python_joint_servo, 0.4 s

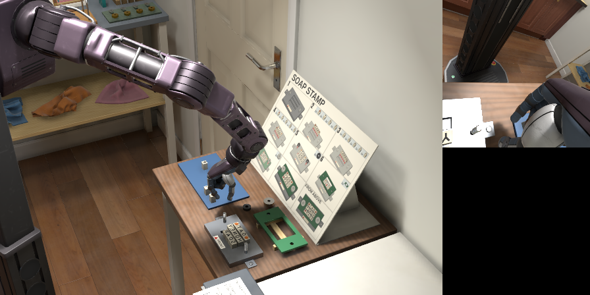R joints 58 64 -113 63 -47 56 47, 321 -407 78, 0 -15 -99, -34 93 -14, 12, tips 13 22 104, 13 56 105, 5 37 62, -8 34 56, -18 33 50. Torso joints 914. Base. Camera -658 -1270 1140, 61 54 -57, 65 -76 -3
arm.servo_j([1.013, 1.109, -1.967, 1.106, -0.818, 0.984, 0.815])
arm.gripper.move(0.012)
arm.move_thumb(0.013, 0.022, 0.104)
arm.move_index(0.013, 0.056, 0.105)
arm.move_middle(0.005, 0.037, 0.062)
arm.move_ring(-0.008, 0.034, 0.056)
arm.move_little(-0.018, 0.033, 0.050)
torso.move(0.914)
base.move(0.000, 0.000, 0.000)

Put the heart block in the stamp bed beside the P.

arm.servo_j([0.940, 1.185, -1.882, 1.279, -0.594, 0.585, 1.185])
arm.gripper.move(0.011)
arm.move_middle(0.005, 0.037, 0.063)
arm.move_ring(-0.008, 0.034, 0.055)
arm.move_little(-0.018, 0.032, 0.051)
